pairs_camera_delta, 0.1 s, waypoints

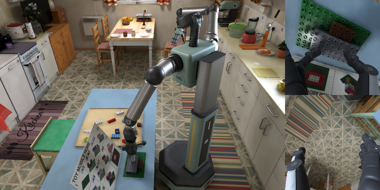R 365 -529 2048, 3 83 56, -76 38 -53, 126, tips 0 -75 145, 23 74 147, 0 74 147, -23 74 147. L -67 404 1284, 2 83 56, 24 54 -81, 53, tips 0 36 145, 23 -101 130, 0 -35 146, -23 -103 129. Base. Camera 1112, -3 -83 -56

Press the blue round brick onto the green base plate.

R: position x=+1 y=+0 z=+1 rotation rx=+0.0 ry=+0.0 rz=+0.1 | L: position x=+3 y=-51 z=+18 rotation rx=+0.0 ry=+3.7 rz=+2.4 grip=-2 thumb thumb_x=+0 thumb_y=-2 thumb_z=+0 index index_x=+0 index_y=-2 index_z=-2 middle middle_x=+0 middle_y=+2 middle_z=+0 ring ring_x=+0 ring_y=+0 ring_z=+0 | base forward=+0 left=+0 turn_left=+0.0
